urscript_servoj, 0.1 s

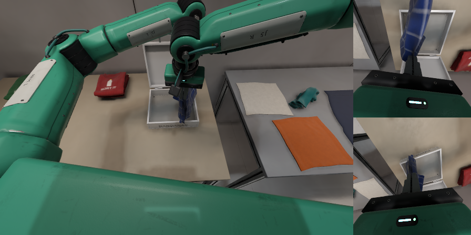R joints 117 13 -107 112 -78 72 -87, 474 34 1113, 16 1 -99, -2 100 1, 2. L joints 88 19 -77 86 -100 100 -113, 645 37 1112, 12 0 -99, -2 100 0, 2. Torso joints 693. Base. Head 8 55. Camera 128 9 1473, 56 8 -82, 14 -99 0
servoj([2.0450, 0.2307, -1.8638, 1.9483, -1.3607, 1.2484, -1.5235]) # right
rq_move(251) # right
servoj([1.5333, 0.3308, -1.3393, 1.5077, -1.7391, 1.7411, -1.9789]) # left
rq_move(251) # left
set_torso([0.693])
set_base([0.000, 0.000, 0.0000])
set_head([0.1387, 0.9601])

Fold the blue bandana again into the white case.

servoj([2.0282, 0.2009, -1.8534, 1.9061, -1.3614, 1.2512, -1.5771]) # right
rq_move(255) # right
servoj([1.5318, 0.3709, -1.3367, 1.5145, -1.7386, 1.7443, -1.9632]) # left
rq_move(252) # left
set_base([0.000, 0.000, -0.0003])
